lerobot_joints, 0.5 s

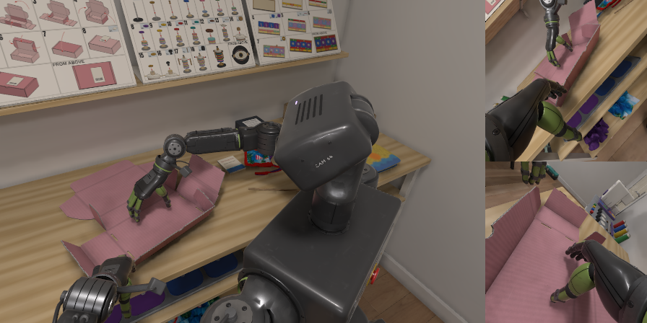R joints 84 23 -87 73 103 -55 -31, 558 -8 786, 0 1 -100, 27 96 1, 90, tips 15 -5 125, 21 99 125, 4 99 125, -13 100 122, -28 100 105. L joints 76 85 -82 139 70 -43 20, 366 211 816, 11 -10 -99, -75 65 -15, 90, tips 15 6 124, 21 -99 126, 4 -99 126, -12 -100 122, -28 -100 105. Torso joints 263. Base. Camera -79 387 1466, 49 -66 -57, -79 -61 2
{"right_j1.pos": 83.7, "right_j2.pos": 23.2, "right_j3.pos": -87.0, "right_j4.pos": 72.7, "right_j5.pos": 102.7, "right_j6.pos": -55.3, "right_j7.pos": -30.7, "right_grip.pos": 93, "right_thumb_x.pos": 14.8, "right_thumb_y.pos": -5.5, "right_thumb_z.pos": 124.5, "right_index_x.pos": 21.2, "right_index_y.pos": 99.0, "right_index_z.pos": 125.1, "right_middle_x.pos": 4.0, "right_middle_y.pos": 99.4, "right_middle_z.pos": 125.5, "right_ring_x.pos": -12.5, "right_ring_y.pos": 99.6, "right_ring_z.pos": 121.5, "right_little_x.pos": -27.7, "right_little_y.pos": 99.8, "right_little_z.pos": 104.8, "left_j1.pos": 76.1, "left_j2.pos": 84.6, "left_j3.pos": -82.2, "left_j4.pos": 139.0, "left_j5.pos": 70.2, "left_j6.pos": -43.4, "left_j7.pos": 20.2, "left_grip.pos": 94, "left_thumb_x.pos": 15.0, "left_thumb_y.pos": 6.0, "left_thumb_z.pos": 124.5, "left_index_x.pos": 20.7, "left_index_y.pos": -99.4, "left_index_z.pos": 125.7, "left_middle_x.pos": 4.2, "left_middle_y.pos": -99.2, "left_middle_z.pos": 125.6, "left_ring_x.pos": -12.3, "left_ring_y.pos": -99.9, "left_ring_z.pos": 121.6, "left_little_x.pos": -27.6, "left_little_y.pos": -99.8, "left_little_z.pos": 104.8, "t1.pos": 262.9, "forward.pos": 0.0, "left.pos": 0.0, "turn_left.pos": 0.0}

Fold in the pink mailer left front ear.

{"right_j1.pos": 81.1, "right_j2.pos": 22.7, "right_j3.pos": -88.6, "right_j4.pos": 71.4, "right_j5.pos": 102.2, "right_j6.pos": -52.1, "right_j7.pos": -32.7, "right_grip.pos": 93, "right_thumb_x.pos": 14.9, "right_thumb_y.pos": -5.4, "right_thumb_z.pos": 124.5, "right_index_x.pos": 21.1, "right_index_y.pos": 98.6, "right_index_z.pos": 125.6, "right_middle_x.pos": 4.1, "right_middle_y.pos": 99.0, "right_middle_z.pos": 125.2, "right_ring_x.pos": -12.6, "right_ring_y.pos": 99.3, "right_ring_z.pos": 121.6, "right_little_x.pos": -28.1, "right_little_y.pos": 99.9, "right_little_z.pos": 104.8, "left_j1.pos": 72.5, "left_j2.pos": 84.7, "left_j3.pos": -84.4, "left_j4.pos": 138.2, "left_j5.pos": 63.5, "left_j6.pos": -39.8, "left_j7.pos": 23.1, "left_grip.pos": 94, "left_thumb_x.pos": 14.8, "left_thumb_y.pos": 5.8, "left_thumb_z.pos": 124.8, "left_index_x.pos": 20.7, "left_index_y.pos": -99.3, "left_index_z.pos": 125.7, "left_middle_x.pos": 3.6, "left_middle_y.pos": -98.8, "left_middle_z.pos": 125.4, "left_ring_x.pos": -12.4, "left_ring_y.pos": -99.4, "left_ring_z.pos": 121.6, "left_little_x.pos": -27.6, "left_little_y.pos": -99.8, "left_little_z.pos": 105.1, "t1.pos": 263.7, "forward.pos": 0.0, "left.pos": 0.0, "turn_left.pos": 0.0}
